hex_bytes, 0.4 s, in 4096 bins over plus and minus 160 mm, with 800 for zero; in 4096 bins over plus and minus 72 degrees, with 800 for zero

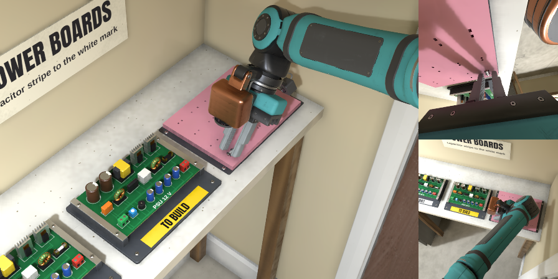R 66 857 783, -36 83 -44, 78 0 -63, 17. Camera 873, 2 73 68, 100 -3 0

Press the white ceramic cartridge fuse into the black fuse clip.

8098037FD8077FF80CF5A
